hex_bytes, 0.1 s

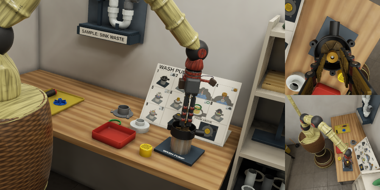R 227 510 1121, 0 100 0, -1 0 -100, 35. Base. Camera 666, 4 36 93, 99 -11 0

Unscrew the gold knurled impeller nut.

7FB8038027FF7FFA1DBC9800800800
